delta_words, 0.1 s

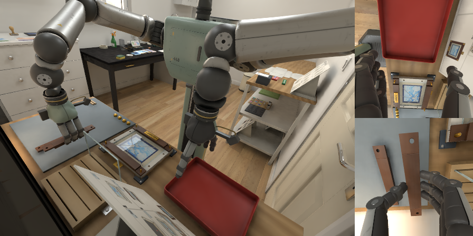R -354 425 456, 0 100 3, 80 2 -60, 22, tips 0 -21 145, 23 19 146, 0 19 147, -23 19 147. L 90 356 333, -1 100 0, -60 0 -80, 126, tips 0 76 145, 23 -74 146, 0 -74 147, -23 -70 150. Base. Camera 498, 6 56 83, 99 -11 0

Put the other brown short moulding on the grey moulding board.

R left 8 down 31 near 7 tipaway 0 close 15t500517494i500491497m500490497r500491497 L right 0t500500500i500500500m500500500r500494497 B500500500
